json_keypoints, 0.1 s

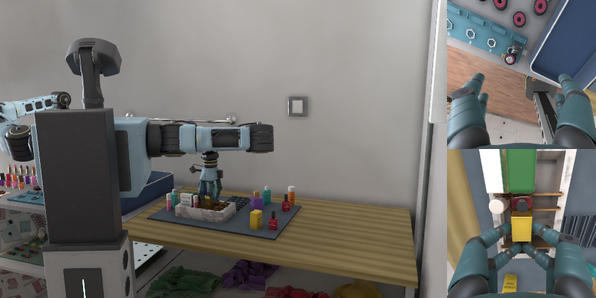R 345 -338 82, 1 0 -100, 90 -43 1, 28, tips 19 -22 131, 19 22 131, -19 9 127, -19 -8 127. L 508 285 254, 0 0 -100, 0 -100 0, 112, tips 19 66 131, 19 -66 131, -19 -66 131, -19 66 131. Base. Camera -1180 -402 599, 98 1 -20, 0 -100 -2
{"right": {"points": [343.6, -337.8, 201.5, 323.7, -327.2, 81.3, 366.8, -347.8, 81.8], "thumb": [18.9, -21.6, 130.7], "index": [18.6, 22.3, 130.8], "middle": [-18.6, 8.9, 127.3], "ring": [-18.6, -7.8, 127.1]}, "left": {"points": [508.8, 285.4, 373.8, 508.4, 219.6, 253.8, 508.5, 351.3, 253.8], "thumb": [18.6, 66.1, 131.0], "index": [18.6, -66.1, 131.0], "middle": [-18.6, -66.1, 131.0], "ring": [-18.6, 66.1, 131.0]}, "base": [0.0, 0.0, 0.000]}

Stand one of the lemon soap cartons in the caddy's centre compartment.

{"right": {"points": [343.5, -337.6, 202.3, 318.8, -324.9, 82.0, 371.4, -350.1, 82.6], "thumb": [18.9, -26.7, 130.7], "index": [18.6, 27.9, 130.8], "middle": [-18.6, 21.1, 129.8], "ring": [-18.6, -20.9, 129.6]}, "left": {"points": [508.7, 285.3, 373.9, 508.5, 219.4, 253.9, 508.6, 351.1, 253.8]}, "base": [0.0, -0.1, 0.000]}
